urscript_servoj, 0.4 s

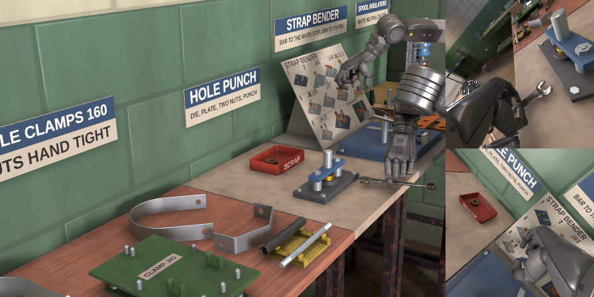R joints 136 49 -112 92 -90 68 -137, 589 -269 193, 0 0 -100, 100 0 0, 13, tips 17 27 106, 17 67 108, 6 44 74, -9 40 66, -21 39 59. L joints 118 -3 -113 91 105 -108 173, 429 25 13, 0 7 -100, -5 -100 -7, 4, tips 18 -32 107, 18 -59 109, 6 -44 64, -10 -42 57, -22 -42 52. Torso joints 191. Base. Camera 309 1452 606, 37 -87 -33, -92 -38 -4
servoj([2.3813, 0.8557, -1.9582, 1.5997, -1.5740, 1.1913, -2.3963]) # right
rq_move(221) # right
set_thumb([0.017, 0.027, 0.106]) # right
set_index([0.017, 0.067, 0.108]) # right
set_middle([0.006, 0.044, 0.074]) # right
set_ring([-0.009, 0.040, 0.066]) # right
set_little([-0.021, 0.039, 0.059]) # right
servoj([2.0603, -0.0495, -1.9758, 1.5822, 1.8395, -1.8786, 3.0137]) # left
rq_move(243) # left
set_thumb([0.018, -0.032, 0.107]) # left
set_index([0.018, -0.059, 0.109]) # left
set_middle([0.006, -0.044, 0.064]) # left
set_ring([-0.010, -0.042, 0.057]) # left
set_little([-0.022, -0.042, 0.052]) # left
set_torso([0.191])
set_base([0.000, 0.000, 0.0000])

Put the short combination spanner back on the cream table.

servoj([2.3785, 0.8561, -1.9596, 1.6014, -1.5759, 1.1888, -2.3947]) # right
rq_move(222) # right
set_middle([0.006, 0.044, 0.073]) # right
set_ring([-0.009, 0.040, 0.065]) # right
servoj([2.0378, -0.0309, -1.8966, 1.5728, 1.7973, -1.9605, 2.9901]) # left
rq_move(255) # left
set_thumb([0.017, -0.034, 0.105]) # left
set_index([0.019, -0.054, 0.106]) # left
set_middle([0.006, -0.044, 0.066]) # left
set_ring([-0.011, -0.042, 0.058]) # left
set_little([-0.021, -0.041, 0.053]) # left
set_torso([0.192])
